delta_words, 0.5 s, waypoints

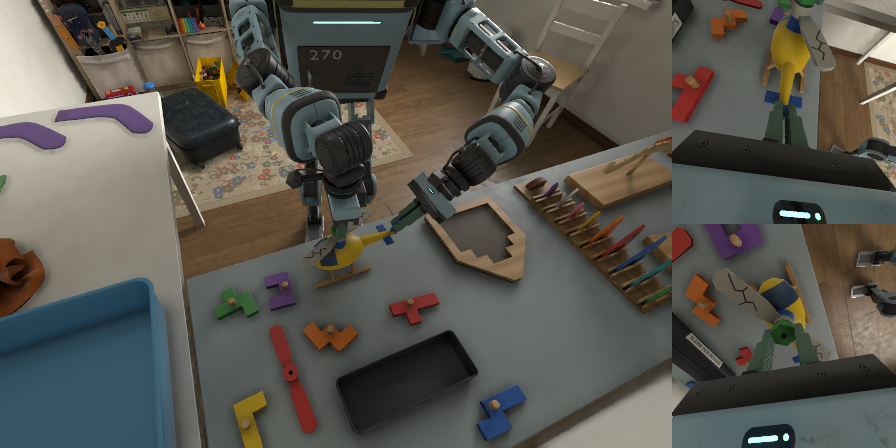R 20 540 421, 0 100 2, -18 -2 98, 29. L 160 599 479, -71 64 -29, -37 0 93, 6. Base. Camera 686, 2 78 62, 100 -2 0

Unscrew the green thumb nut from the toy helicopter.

R near 1 ccw 61 tipright 1 close 11 L right 0 tipaway 0 close 5
